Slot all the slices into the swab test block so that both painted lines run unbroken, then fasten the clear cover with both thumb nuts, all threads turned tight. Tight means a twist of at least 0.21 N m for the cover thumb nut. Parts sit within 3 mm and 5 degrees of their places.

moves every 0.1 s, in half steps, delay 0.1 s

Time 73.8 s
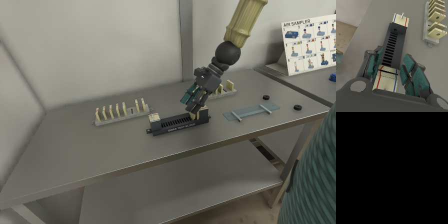C535 R515594389439577484474500597051e597439391

hold
hold
hold
R501500498498500499515
hold
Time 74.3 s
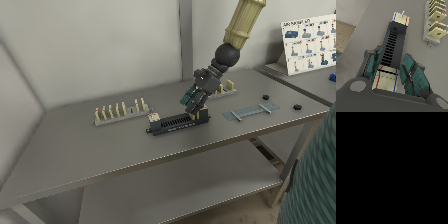C535 R515595389439577483474500596052e597440392

hold
hold
hold
hold
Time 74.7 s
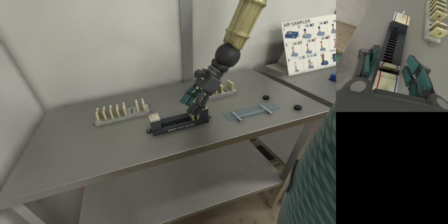C535 R515595389439577483474501596066e597439392

hold
hold
hold
R497500498502500494500
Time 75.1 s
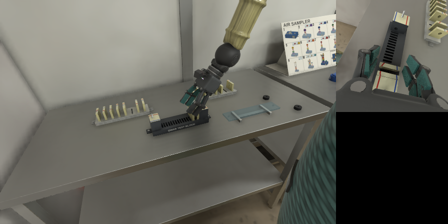C535 R515595389439577483474501597066e597439392

R494502498504500488500
R490500497505500484500
R490500497505500481500
R490500497505500484500
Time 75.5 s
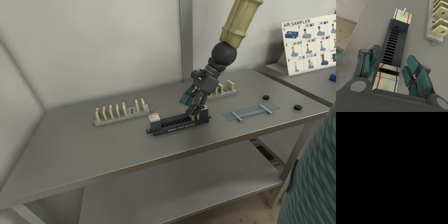C535 R514595389445582485474500596066e591437387

R491502495504500485500
hold
hold
hold
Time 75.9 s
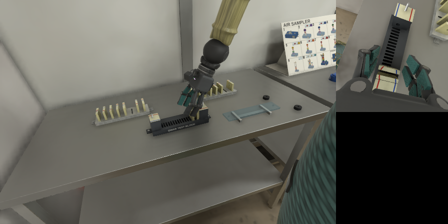C535 R512596388454588487474500597066e578433376

R502500501501500498500
hold
R497498498500500500460
R500498500499500502460
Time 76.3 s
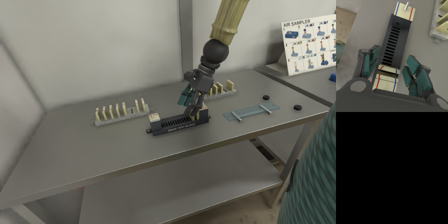C535 R512596388454588488474500597066e578432375

R502500501500500500460
R501500498500500500460
R500500497500500500490
R501500498500500500490
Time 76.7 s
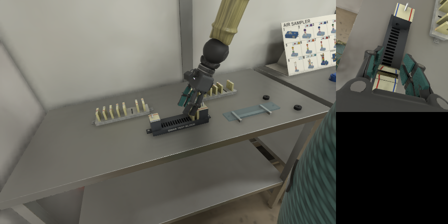C535 R512595388454588487474500597051e578432375

R500496500500500500490
R498490499
R500482497
R501480498
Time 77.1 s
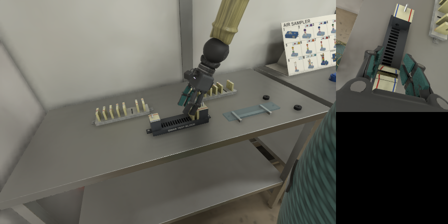C535 R512594388454588487474500597051e578432374

R503482500
R506488502
R509494502
R509502502
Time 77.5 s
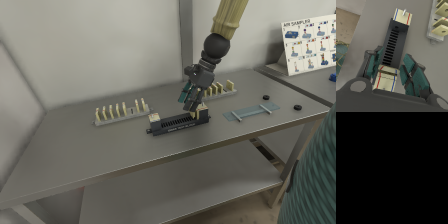C535 R513591389454588488474500597051e578429368

R507506501
hold
R500500500
hold
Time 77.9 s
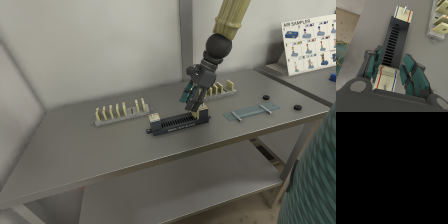C535 R514591389454588487474500597051e579429370

hold
R502502501
R502504501
R502508501
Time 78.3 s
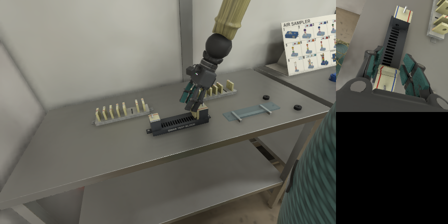C535 R515592389454588487474500597051e579429371

R500514500
R500516500
R500516500
hold
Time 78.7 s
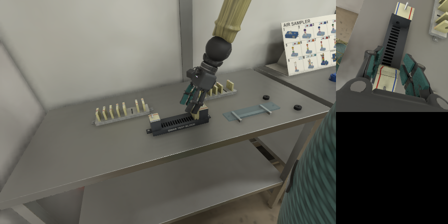C535 R515595389454588487474500597051e580432376

hold
hold
R500500500500500500515
R500500500
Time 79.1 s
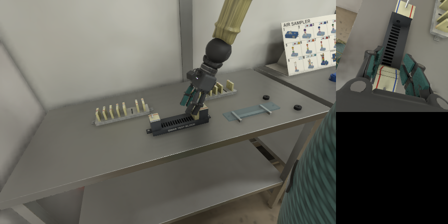C535 R515595389454588488474500597051e580432377

hold
hold
R498488499
R498466499
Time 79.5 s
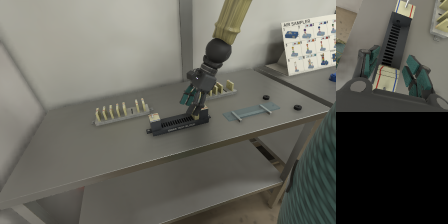C535 R515595389454588487474500597066e580432375

R476450502
R434448507
R398462514e407496420
R380484518e402516447
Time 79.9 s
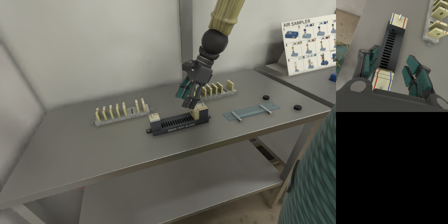C535 R505585391454588488474500597066e567427357

R376498520e406530470
R376500520e412536477
R374500519e415538479
R374500519e419542480
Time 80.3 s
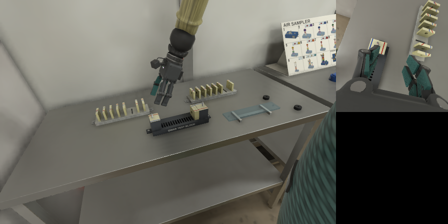C535 R478584395455588487474500596066e546435349

R373500520
R373500520
R373500520e445546513
R374500519e457546530
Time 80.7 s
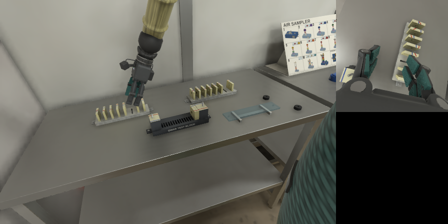C535 R450584399455588487474500596066e529445346

R376500523500502503500e455552528
R374500521e452558526
R391516517e459558534
R425544512e463558537
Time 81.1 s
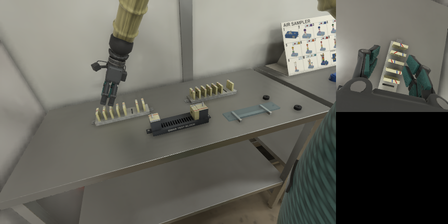C535 R425584402455588487474501597066e521455350

R460556512
R487552507
R498534503
hold
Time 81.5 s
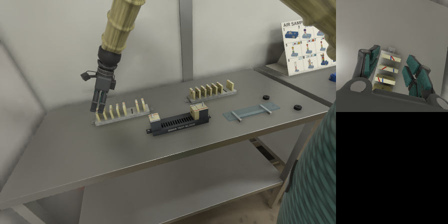C535 R414595404454588487474500597066e514465356

R502502501
hold
hold
hold
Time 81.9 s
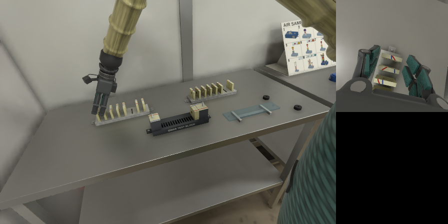C535 R415597404454588488474500597066e514466357

hold
hold
R502500501
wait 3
R500498500500500500460
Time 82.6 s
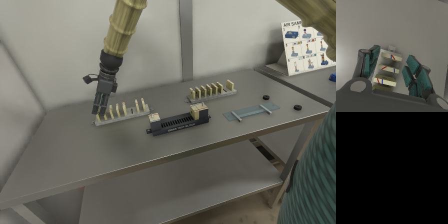C535 R415597404454588488474500597066e514466357

R500498500500500500460
R500500500500500500460
R498500499500500500490
R498490499500500500490
